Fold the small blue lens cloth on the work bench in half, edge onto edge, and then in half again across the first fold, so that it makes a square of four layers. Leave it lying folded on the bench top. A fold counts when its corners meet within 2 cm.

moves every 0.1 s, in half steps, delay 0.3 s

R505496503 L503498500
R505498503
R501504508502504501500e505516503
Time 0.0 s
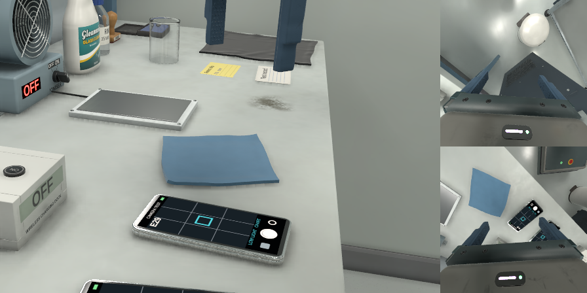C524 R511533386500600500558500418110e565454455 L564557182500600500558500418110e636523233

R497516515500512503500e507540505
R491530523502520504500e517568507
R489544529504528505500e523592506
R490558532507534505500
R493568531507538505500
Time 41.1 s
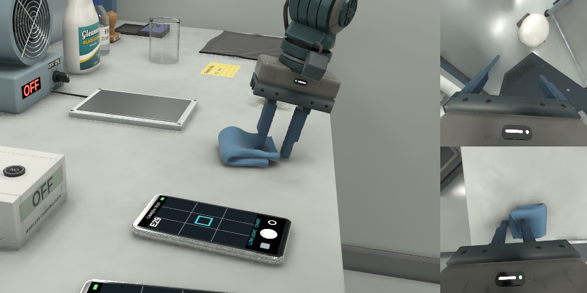C524 R525576417480598499402480494030e590465464 L564557182500600500558500418110e638505234

hold
R504502501
hold
R506502502
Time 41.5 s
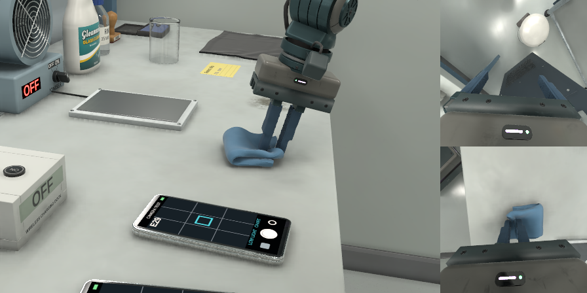C524 R525575417479598498402479494006e590464464 L564557182500600500558500418110e638505234

hold
hold
hold
hold
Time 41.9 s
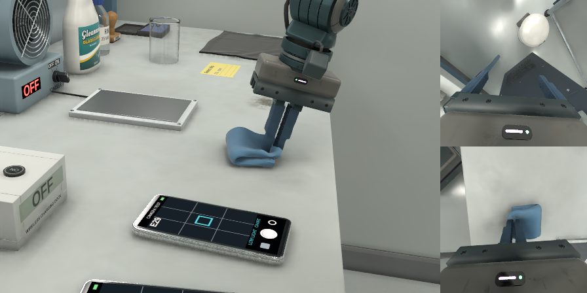C524 R525575417479598499402479494006e590464464 L564557182500600500558500418110e638505234

R502488501502500490500
R494474501501500481500
R480458501501500474500
R465450498502500472500
R449450496503500475500
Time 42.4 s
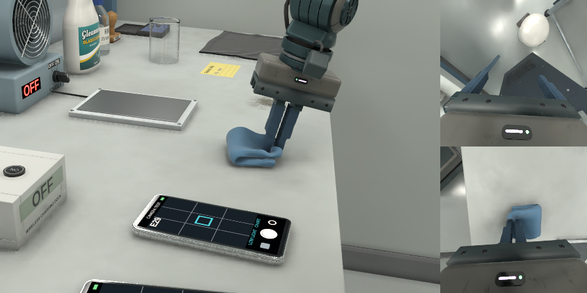C524 R525574417482598499402482494006e588463464 L564557182500600500558500418110e638505234

R437460495503500478500
R430476495503500482500
R429492494501500488500
R436506494500500493500
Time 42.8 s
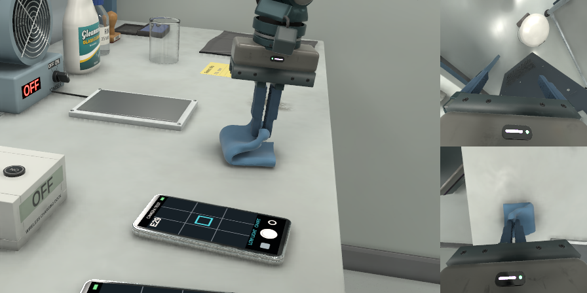C524 R518567417497600500400497494005e583465460 L564557182500600500558500418110e638505234

R446514494
R466512496
hold
hold
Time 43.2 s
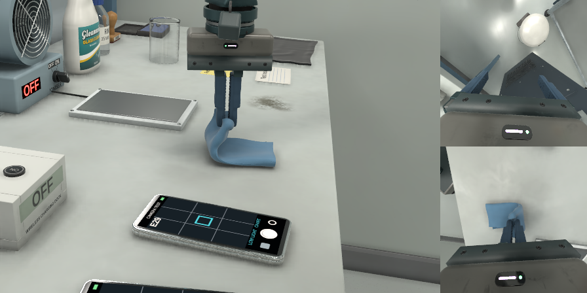C524 R506566417505600500400505494005e581483451 L564557182500600500558500418110e638505234

hold
hold
R512488501
R520482499500502497500
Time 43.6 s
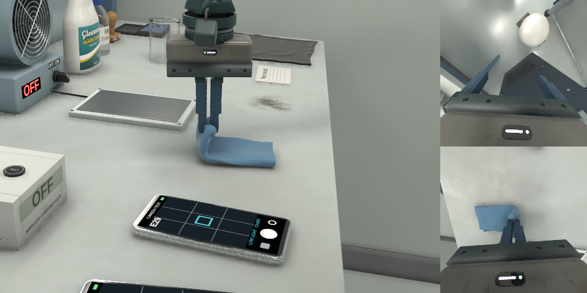C524 R502568416505600501400505494005e581486448 L564557182500600500558500418110e638505234

R533478501501502496500
R543482501499504494500
R548488502499504494500
R549496500499504494500
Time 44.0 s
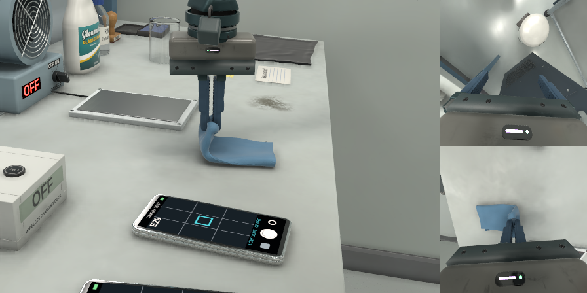C524 R504567416505600501400505495005e581482451 L564557182500600500558500418110e638505234

R546504500501504496500
R539510500501504496500
R527508499
hold
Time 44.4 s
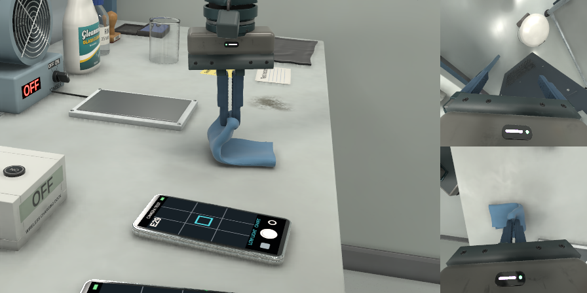C524 R511565416507600500400507497005e582477455 L564557182500600500558500418110e638505234

R507498500500500500500
R504496501
hold
R504496501
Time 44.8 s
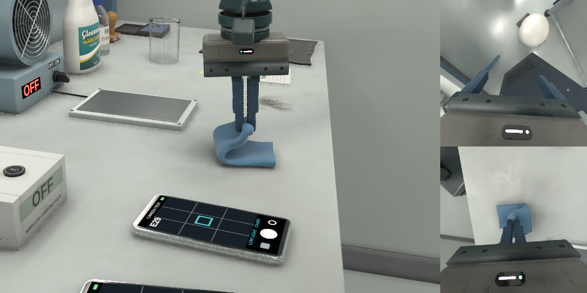C524 R515567416509600500400509498005e584475456 L564557182500600500558500418110e638505234

R513500499
R522506500
R526510501
R523512502
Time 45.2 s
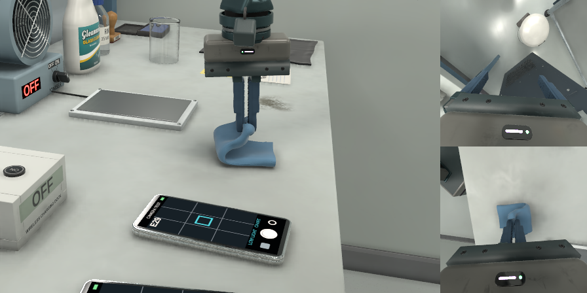C524 R516567416509600500400509498005e584475457 L564557182500600500558500418110e638505234

R519512501
R514510500
hold
R506500499
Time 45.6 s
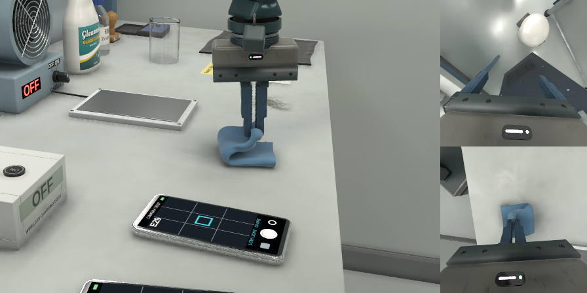C524 R519569416509600500400509498005e585475457 L564557182500600500558500418110e638505234

hold
hold
R512496501500500500521
R519496501
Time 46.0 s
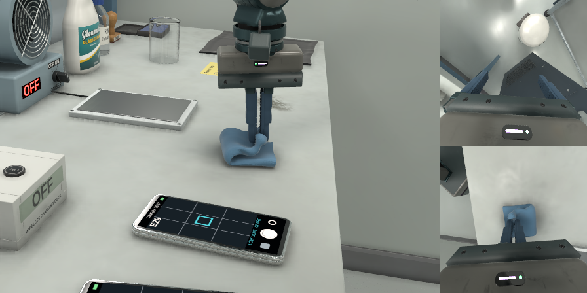C524 R520571416509600500400509498005e586476457 L564557182500600500558500418110e638505234

R519496501
R514496500
R510488500
R509482501
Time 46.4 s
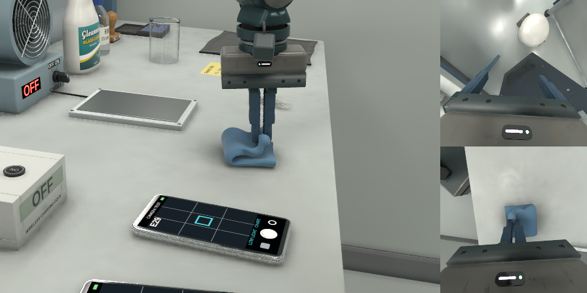C524 R522571416509600500400509498025e586474459 L564557182500600500558500418110e638505234

R507470500
R504462498
R492456490
R481456482
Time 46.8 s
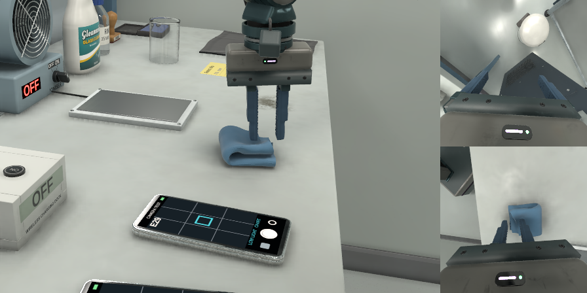C524 R523569416509600500400509498026e585469460 L564557182500600500558500418110e638505234

R471464475
R470476474
R479488481
hold
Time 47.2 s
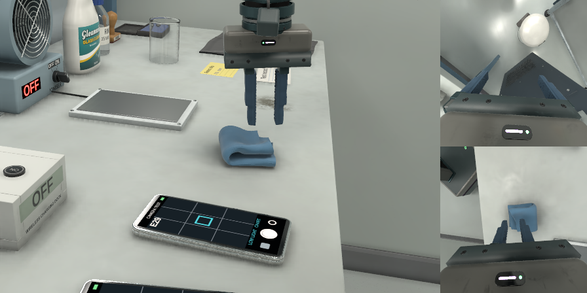C524 R520562414509600500400509498026e581464460 L564557182500600500558500418110e638505234

hold
hold
hold
R509504526499498509500
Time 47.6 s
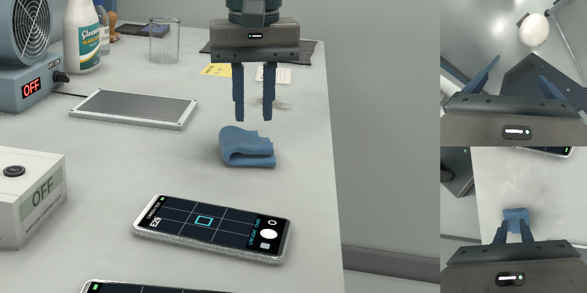C524 R517561411509600500400509498026e581469458 L564557182500600500558500418110e638505234

R514514546500496517500
R518532559501494520500
R517546549499494519500
R511552532
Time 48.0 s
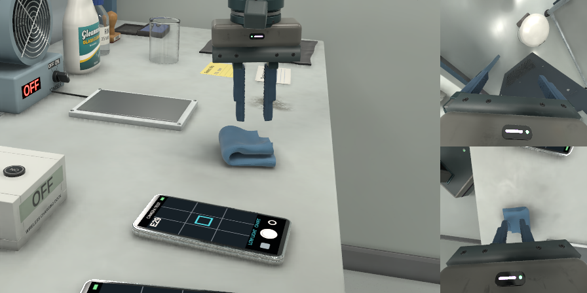C524 R518562414506600500400506498026e581467459 L564557182500600500558500418110e638505234

R507550517
R504540505
R503528502
R503514500
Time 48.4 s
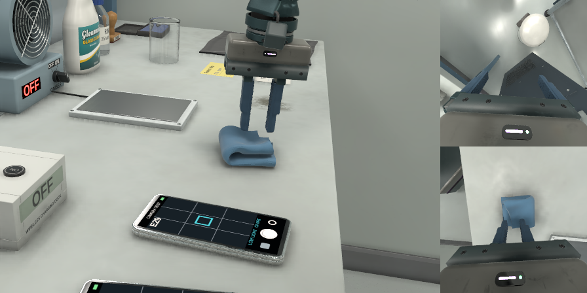C524 R520571422497600500400497495026e584463462 L564557182500600500558500418110e638505234

hold
hold
hold
R503496500500500500490
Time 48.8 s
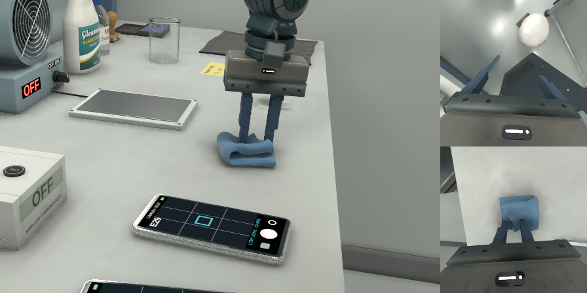C524 R520575422497600500400497494026e587470461 L564557182500600500558500418110e638505234

R503494500500500500490
R503492500500500500490
hold
hold
R504498501500500500492
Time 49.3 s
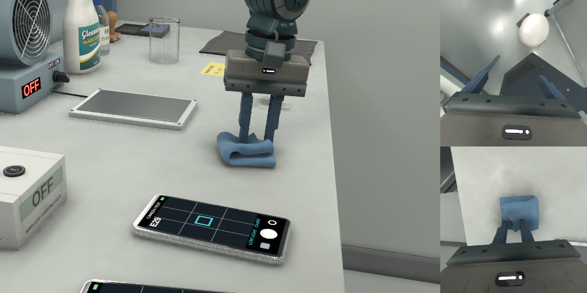C524 R520574422496600500400496494026e587469461 L564557182500600500558500418110e638505234

R504498501500500500492
hold
hold
hold
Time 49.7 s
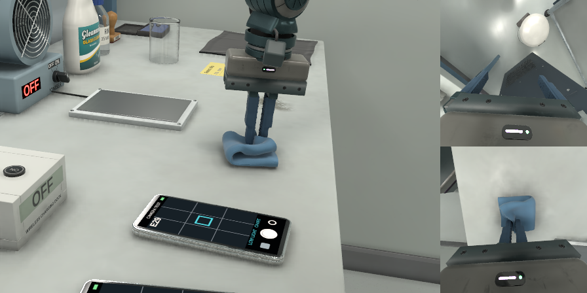C524 R520574422496600500400496494008e587469461 L564557182500600500558500418110e638505234

hold
R504494501500500500506
R507492500
R507490500
R507490500
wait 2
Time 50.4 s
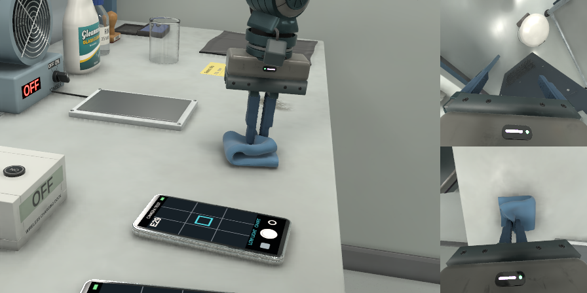C524 R520574422496600500400497494008e586467461 L564557182500600500558500418110e638505234

hold
R503492500
R503488500
hold
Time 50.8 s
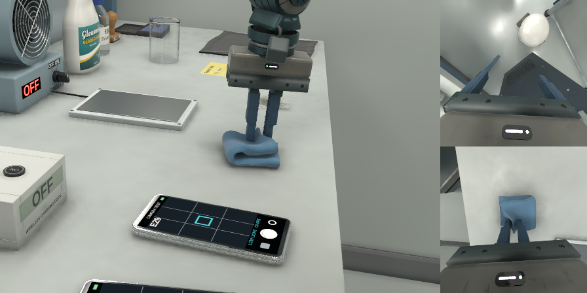C524 R521573422497600500400497494014e586466462 L564557182500600500558500418110e638505234

hold
hold
R504488501
R504484501
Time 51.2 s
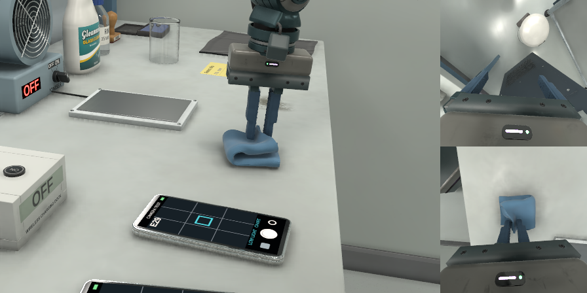C524 R521572422497600500400497494014e585464462 L564557182500600500558500418110e638505234

R504484501
hold
hold
hold
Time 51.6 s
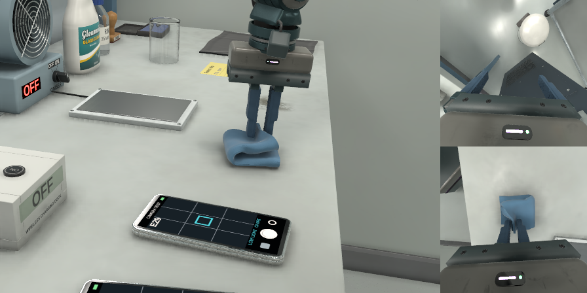C524 R521571422497600500400497494014e584462462 L564557182500600500558500418110e638505234

R503496500500500500493
R503496500500500500493
R503496500500500500493
hold
hold
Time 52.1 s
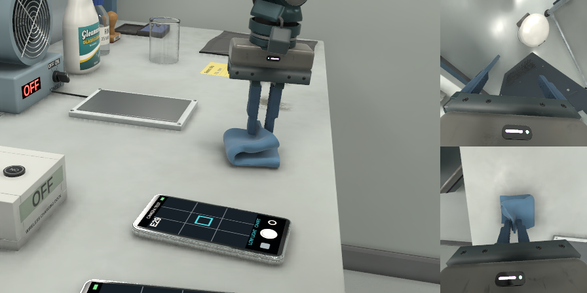C524 R521570422497600500400497494014e583460462 L564557182500600500558500418110e638505234

hold
hold
hold
hold
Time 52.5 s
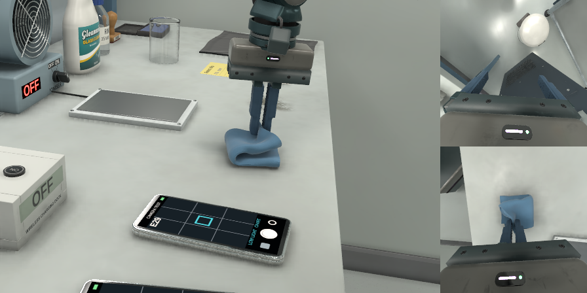C524 R521570422497600500400497494006e583460462 L564557182500600500558500418110e638505234

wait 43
R502494501
R497488500
R491480499500500497500
R481470496499500494500
R467466494500500493500
R454468492500500493500
R442476492500500493500
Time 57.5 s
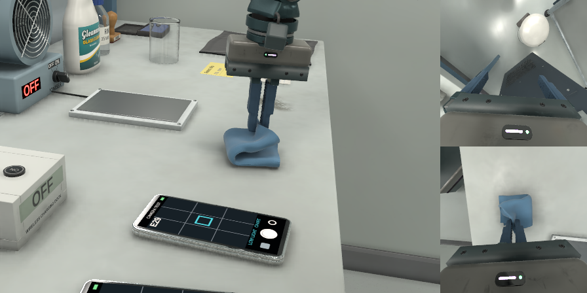C524 R520569422498600500400498494006e582459462 L564557182500600500558500418110e638505234

R434490490500500493500
R429504490502500494500
R432518486
R436530487
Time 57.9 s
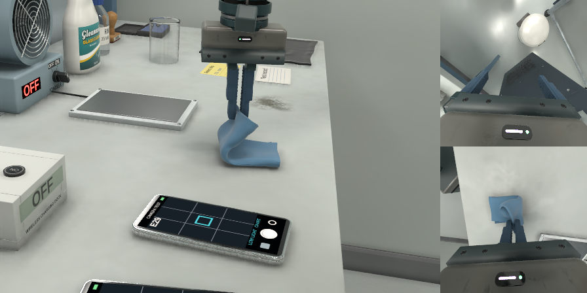C524 R509564421503600500400503494006e581470458 L564557182500600500558500418110e638505234

R445536488 L503498500
R455540491
R469538493
R481532496
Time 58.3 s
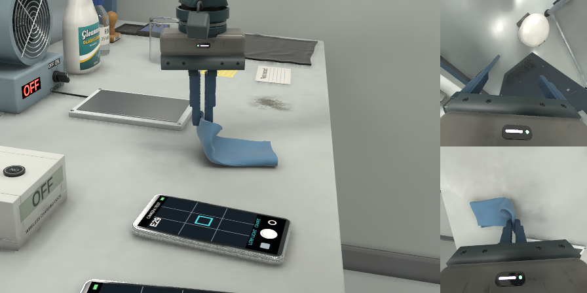C524 R499568419505600500400505495006e579485448 L564557182500600500558500418110e638505234

R491518499
hold
R503502500500500500500
hold
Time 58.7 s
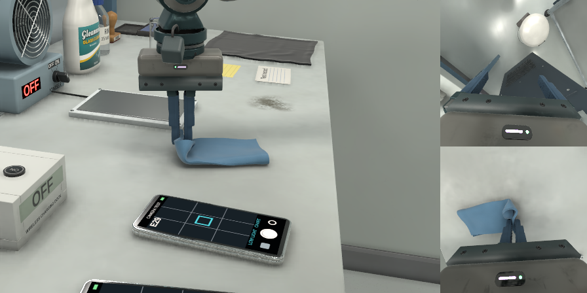C524 R492575417505600500400505494007e576495436 L564557182500600500558500418110e638505234

hold
R497498500500500500524
R492494501
R490492500
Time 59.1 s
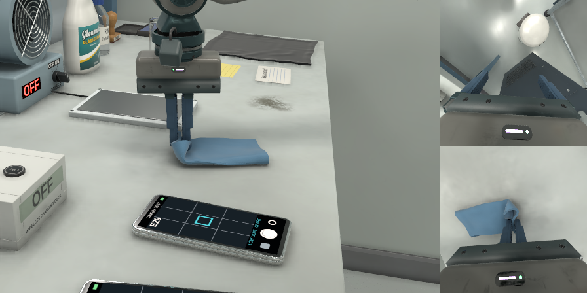C524 R492575417505600500400505494007e575496436 L564557182500600500558500418110e638505234

R491492499
R496486499
R500474500
R502454501
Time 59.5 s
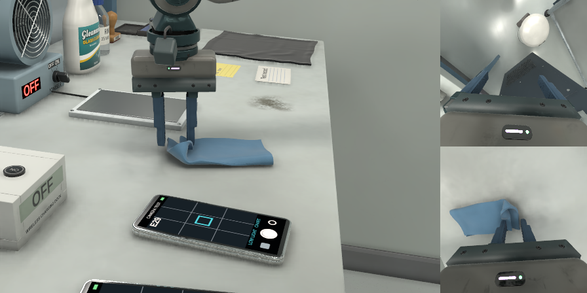C524 R490574417505600500400505494031e574496434 L564557182500600500558500418110e638505234

R503436500
R504424501
R506424499
R507446500
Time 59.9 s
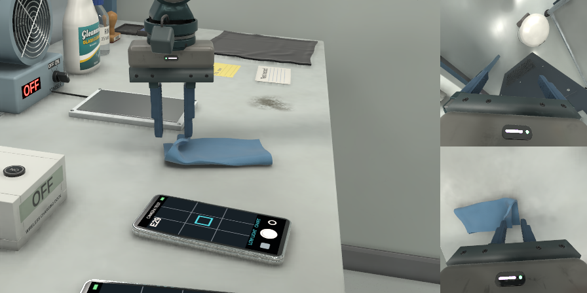C524 R490568417505600500400505494031e574493437 L564557182500600500558500418110e638505234

hold
hold
hold
hold
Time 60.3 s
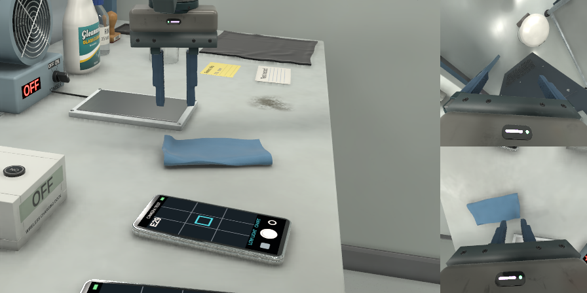C524 R490559417505600500400505494031e573486443 L564557182500600500558500418110e638505234

hold
R506498502499492502494
R508500503499482502500
R513502506499464502500
